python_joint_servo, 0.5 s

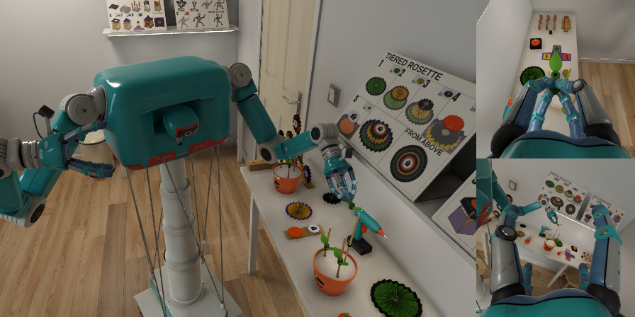R joints 18 44 32 120 -57 82 -97, 351 -296 577, 25 96 -7, 89 -26 -37, 126, tips 0 -73 123, 72 0 123, 0 72 123, -72 0 123. L joints 28 14 9 103 -155 80 -57, 599 296 339, 77 -23 -60, 19 -81 56, 1, tips 0 7 123, 8 0 123, 0 -7 123, -7 0 123. Torso joints 609. Base. Camera 1057 -425 953, -70 49 -52, 57 82 1
right.servo_j([0.310, 0.761, 0.552, 2.099, -0.996, 1.429, -1.685])
right.gripper.move(0.126)
right.move_thumb(0.000, -0.073, 0.123)
right.move_index(0.072, 0.000, 0.123)
right.move_middle(0.000, 0.072, 0.123)
right.move_ring(-0.072, 0.000, 0.123)
left.servo_j([0.490, 0.244, 0.165, 1.804, -2.701, 1.395, -0.991])
left.gripper.move(0.001)
left.move_thumb(0.000, 0.007, 0.123)
left.move_index(0.008, 0.000, 0.123)
left.move_middle(0.000, -0.007, 0.123)
left.move_ring(-0.007, 0.000, 0.123)
torso.move(0.609)
base.move(0.000, 0.000, 0.000)

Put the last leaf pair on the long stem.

left.servo_j([0.504, 0.254, 0.176, 1.752, -2.680, 1.349, -1.014])
left.gripper.move(0.000)
left.move_thumb(0.000, 0.001, 0.119)
left.move_index(-0.001, 0.002, 0.118)
left.move_middle(0.000, 0.002, 0.118)
left.move_ring(0.003, 0.002, 0.117)
